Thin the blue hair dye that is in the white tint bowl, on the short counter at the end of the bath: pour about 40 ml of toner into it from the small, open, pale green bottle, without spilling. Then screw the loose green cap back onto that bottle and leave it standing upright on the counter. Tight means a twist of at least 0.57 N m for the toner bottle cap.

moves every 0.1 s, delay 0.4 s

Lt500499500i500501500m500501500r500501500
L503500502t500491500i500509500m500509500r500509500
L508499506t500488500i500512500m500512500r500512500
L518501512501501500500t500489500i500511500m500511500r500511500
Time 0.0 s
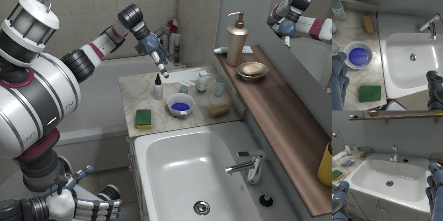C543 R461690380579528554556500417126t500425645i523574647m500574647r477574647e339663326 L504698526555580477501472404126t500576645i523426647m500426647r477426647e444707590

L528505519503501500500t500491500i500511500m500511500r500511500
L535512525504502500500t500493500i500511500m500511500r500511500
L538520527505502501500t500494500i500511500m500511500r500511500
L539525528506502501500t500494500i500511500m500511500r500511500
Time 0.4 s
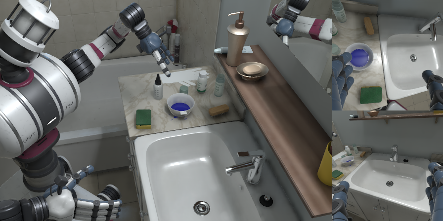C543 R461690380579528554556500417126t500425645i523574647m500574647r477574647e339663326 L506698528555580477501472404113t500567645i523436647m500436647r477436647e444707590

L539527528506503500500t500493500i500510500m500510500r500510500
L539528529506503500500t500492499i500504500m500504500r500504500
L539527529507503500500t500491499i500504500m500504500r500504500
L539526529507502500500i500500499m500500499r500500499
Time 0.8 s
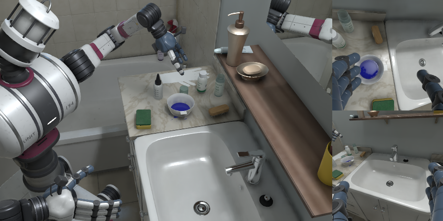C543 R461690380579528554556500417126t500425645i523574647m500574647r477574647e339663326 L521705538553583480498478402092t500559646i523448647m500448647r477448647e443706590

L539525529506502500500t500493500i500506499m500506499r500506499
L540525530506503500500t500498500i500501500m500501500r500501500
L540525529506503500500t500497500i500502500m500502500r500502500
L538525527506502500500t500484499i500507500m500507500r500507500
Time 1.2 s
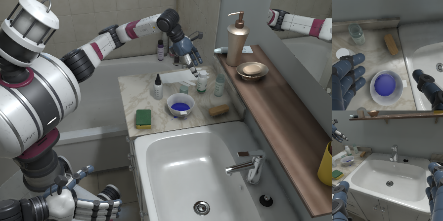C543 R461690380579528554556500417126t500425645i523574647m500574647r477574647e339663326 L538716550551585485493487401077t500551645i523455647m500455647r477455647e445705590

L534524524506502500500t500498500i500499500m500499500r500499500
L526520519505502500500
L517514513
L509507507
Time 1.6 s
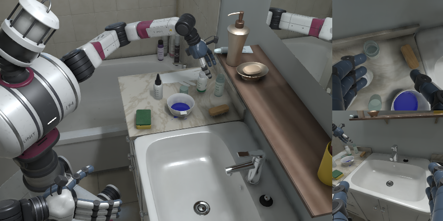C543 R461690380579528554556500417126t500425645i523574647m500574647r477574647e339663326 L555727563549587490489494401071t500547645i523458646m500458646r477458646e451701589

hold
L501501500501500500500
hold
Lt500499500i500501500m500501500r500501500
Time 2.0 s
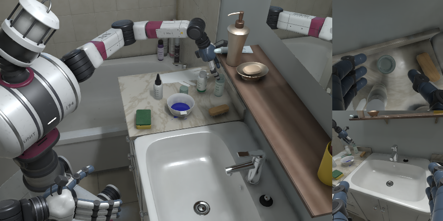C543 R461690380579528554556500417126t500425645i523574647m500574647r477574647e339663326 L564735570548588493487499401069t500544645i523457646m500457646r477457646e459697587

L501504500t500495500i500505500m500505500r500505500
L502510499
L503518499t500495500i500505500m500505500r500505500
L505524499t500495500i500505500m500505500r500505500
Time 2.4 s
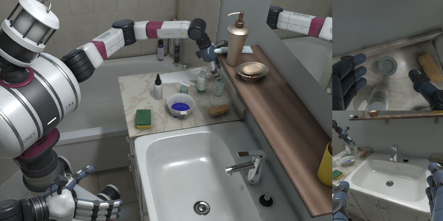C543 R461690380579528554556500417126t500425645i523574647m500574647r477574647e339663326 L565735570548588494486500401070t500545645i523457646m500457646r477457646e459696586

L505526499t500495500i500505500m500505500r500505500
L505523499t500495500i500505500m500505500r500505500
L503517500t500495500i500505500m500505500r500505500
L502512500t500495500i500505500m500505500r500505500
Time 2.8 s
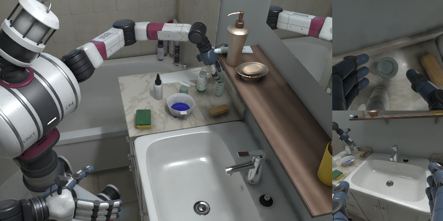C543 R461690380579528554556500417126t500425645i523574647m500574647r477574647e339663326 L566741570548588494487500401061t500540645i523462646m500462646r477462646e460696586

L501506500t500495500i500505500m500505500r500505500
Lt500495500i500505500m500505500r500505500
L500500500t500495500i500505500m500505500r500505500
Lt500494500i500505500m500505500r500505500
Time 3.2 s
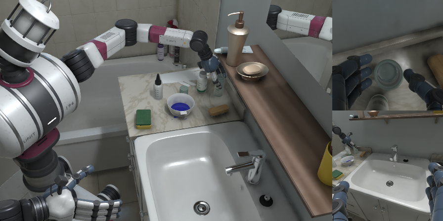C543 R461690380579528554556500417126t500425645i523574647m500574647r477574647e339663326 L568750570548588494487500401050t500535645i523467646m500467646r477467646e461696585

Lt500494500i500505500m500505500r500505500
Lt500494500i500505500m500505500r500505500
Lt500500499i500505500m500499500r500505500
Li500505500r500505500
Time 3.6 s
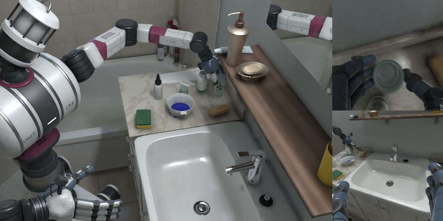C543 R461690380579528554556500417126t500425645i523574647m500574647r477574647e339663326 L568751570548588494487500401039t500530645i523473646m500473646r477473646e461695585

Li500505500m500500499r500505500
Li500505500r500505500
Li500505500r500505500
Li500505500r500499500
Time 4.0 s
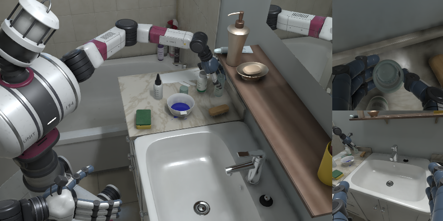C543 R461690380579528554556500417126t500425645i523574647m500574647r477574647e339663326 L568751570548588494487500401036t500528645i523479646m500473647r477479646e461695585

Lt500501500i500505500r500499500
Li500505500m500499500
Li500505500
Li500506500
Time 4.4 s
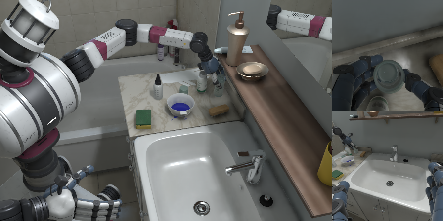C543 R461690380579528554556500417126t500425645i523574647m500574647r477574647e339663326 L568751570548588494487500401037t500529645i523484647m500474646r477483647e461695585

Li500506500
Li500506499
Lt500494499i500504498m500502500r500504499
Lt500487497i500506497m500506499r500507498
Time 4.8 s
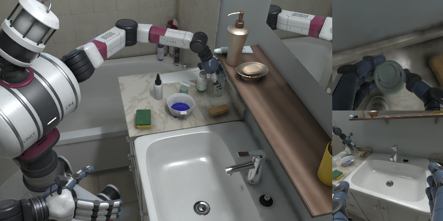C543 R461690380579528554556500417126t500425645i523574647m500574647r477574647e339663326 L568751570548588494487500401039t500530645i523488647m500473646r477481647e461695585

Lt500483495i500508496m500508498r500509497
Lt500481494i500509495m500509498r500511496
Lt500479493i500511495m500510498r500514495
Lt500478492i500511495m500511497r500515494
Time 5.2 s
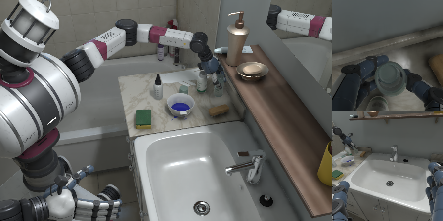C543 R461690380579528554556500417126t500425645i523574647m500574647r477574647e339663326 L568751570548588494487500401038t500529645i523492647m500473646r477482647e461695585

L500498500t500477492i500512495m500512497r500516494
L499493500
L499485500i500511496m500513497
L498477500
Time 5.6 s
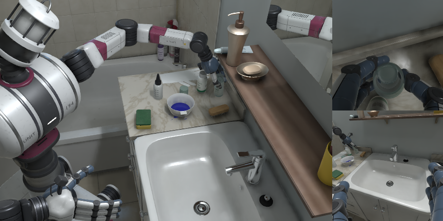C543 R461690380579528554556500417126t500425645i523574647m500574647r477574647e339663326 L568751570548588494487500401033t500526644i523494646m500475646r477482647e461695585

L497476500t500476491i500511495m500514496r500517494
L498482500t500473489i500512494m500516495r500518493
L499490501t500470486i500514493m500518494r500520492
L500495500t500468485m500519493r500521491
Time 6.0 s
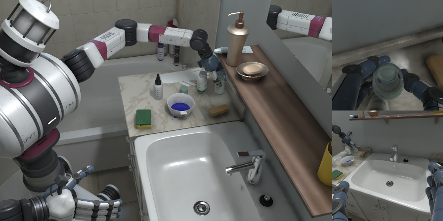C543 R461690380579528554556500417126t500425645i523574647m500574647r477574647e339663326 L567746570548588494487500401033t500526644i523495646m500475646r477483646e461696585

Li500514493
hold
hold
L499497500501502500500
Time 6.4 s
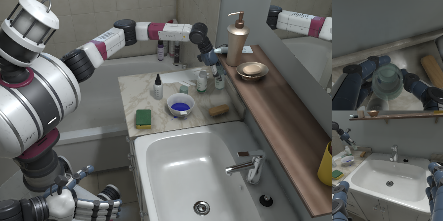C543 R461690380579528554556500417126t500425645i523574647m500574647r477574647e339663326 L567740570548588494487500401032t500525644i523495646m500475646r477483647e461696586

L497492499503504499500
L495485497506508499500
L494479496509511499500
L493475496510513499500
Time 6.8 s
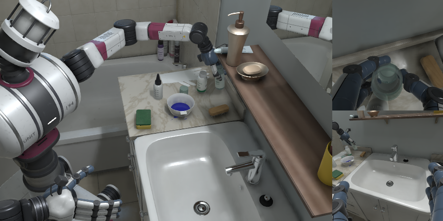C543 R461690380579528554556500417126t500425645i523574647m500574647r477574647e339663326 L567739570548588494486500401032t500525644i523496646m500475646r477483647e461696586

L491473495511515500500
L490474494512515500500
L489476493512515500500
L487480493512515500500
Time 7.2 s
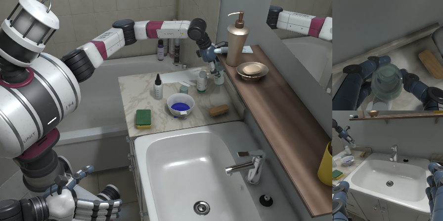C543 R461690380579528554556500417126t500425645i523574647m500574647r477574647e339663326 L565732569548587496474511404032t500525644i523496646m500475646r477483647e460696586

L484483492511515500500
L481487491511515500500
L480490489512516500500
L478494487512516501500t500469486i500513494m500520493r500522490
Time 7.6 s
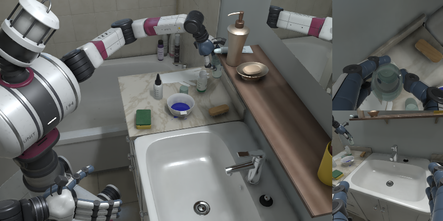C543 R461690380579528554556500417126t500425645i523574647m500574647r477574647e339663326 L560722566549587501453527416032t500525644i523496646m500475646r477483647e459695587

L476498487512515501500
L475502487512515501500
L476505488511515502500
L480508489511515502500
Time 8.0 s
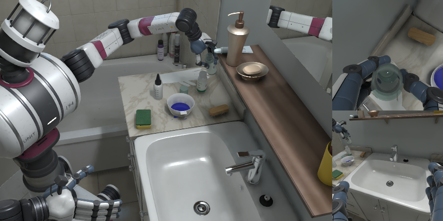C543 R461690380579528554556500417126t500425645i523574647m500574647r477574647e339663326 L552716562550587505436540434032t500525644i523496646m500475646r477483647e456697588

L482512490512515502500
L484516492512515502500
L486519493512515502500
L489523494512515503500
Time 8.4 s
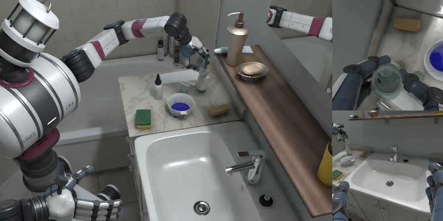C543 R461690380579528554556500417126t500425645i523574647m500574647r477574647e339663326 L542717557550586509424549458032t500525644i523496646m500475646r477483647e451699589

L491527495512514503500
L492528495512514502500
L493528496513513500500i500512494
L493526496514512498500
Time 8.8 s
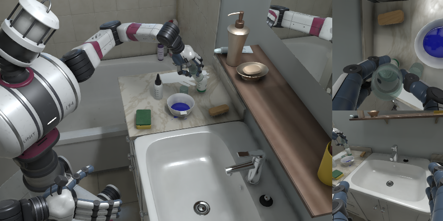C543 R461690380579528554556500417126t500425645i523574647m500574647r477574647e339663326 L535725553551585514416552486032t500525644i523496646m500475646r477483647e446700591

L494524496515510496500
L495518496514505493500
L496512497512502491500
L498507497508501492500
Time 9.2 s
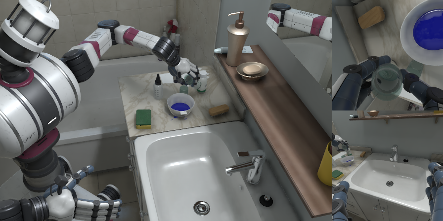C543 R461690380579528554556500417126t500425645i523574647m500574647r477574647e339663326 L532737552553583520415551513032t500525644i523496646m500475646r477483647e442699592

L499504498505500495500
Lt500470487i500511495m500521492r500522490
hold
L500500500500500500500
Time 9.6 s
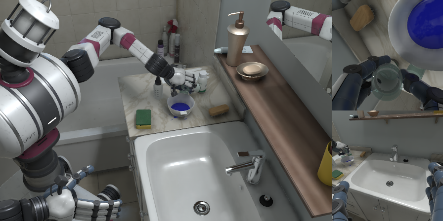C543 R461690380579528554556500417126t500425645i523574647m500574647r477574647e339663326 L530744551562572531422555529032t500525644i523496646m500475646r477483647e441697592

hold
hold
L499500500502500499500
L499501499504500497500
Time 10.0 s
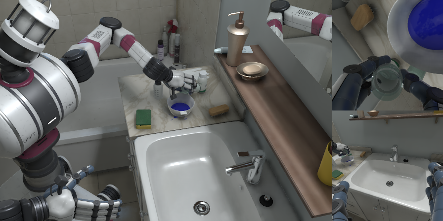C543 R461690380579528554556500417126t500425645i523574647m500574647r477574647e339663326 L530744550564569533424557530032t500525644i523496646m500475646r477483647e442697592

L499502499506501496500
L499503499509501495500
L499503499510501494500
L499503498509501494500t500468485i500516492m500519494r500520492
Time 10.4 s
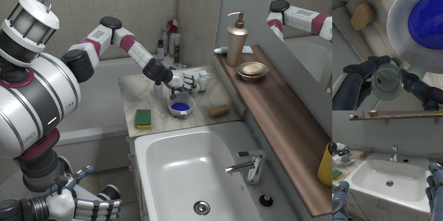C543 R461690380579528554556500417126t500425645i523574647m500574647r477574647e339663326 L530744550565567535424557532032t500525644i523496646m500475646r477483647e442697592

L500503498508500494500
L499503499507500495500
L499502499506500496500
L499501499506500496500
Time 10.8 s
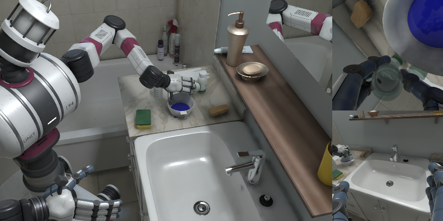C543 R461690380579528554556500417126t500425645i523574647m500574647r477574647e339663326 L530745550571557541429559540032t500525644i523496646m500475646r477483647e446695591

L500501500505500496500
L500501499504500496500
L499501500504500496500
L500501499504500497500
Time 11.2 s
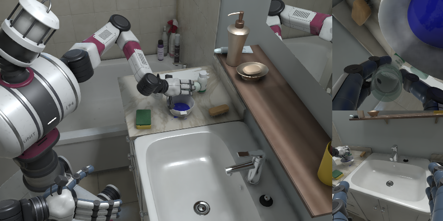C543 R461690380579528554556500417126t500425645i523574647m500574647r477574647e339663326 L530746550575548546434559546032t500525643i523497645m500475646r477483647e451694590

L500501500504500497500
L500500500504500497500
L499500500504500496500
L499500499504500496500
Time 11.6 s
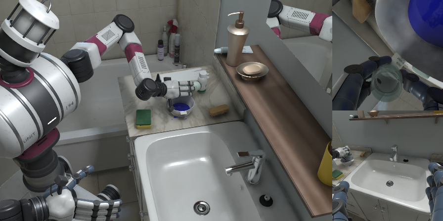C543 R461690380579528554556500417126t500425645i523574647m500574647r477574647e339663326 L530747549577540549437560550032t500525643i523497645m500475646r477483647e455693589

L500500499503500497500
L500500500503500498500
L499500500503500498500
L499500499502500498500
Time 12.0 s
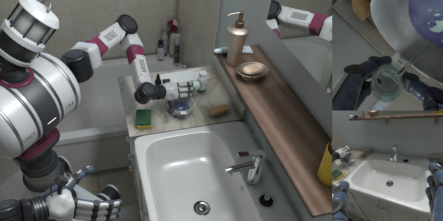C543 R461690380579528554556500417126t500425645i523574647m500574647r477574647e339663326 L530747549579533551441560553032t500525643i523497645m500475646r477483647e458692587

hold
L500500500
hold
hold
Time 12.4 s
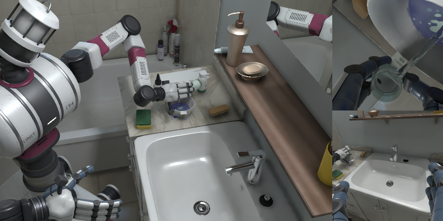C543 R461690380579528554556500417126t500425645i523574647m500574647r477574647e339663326 L529747549581528552443560556032t500525643i523497645m500475646r477483647e462692586

hold
hold
hold
hold
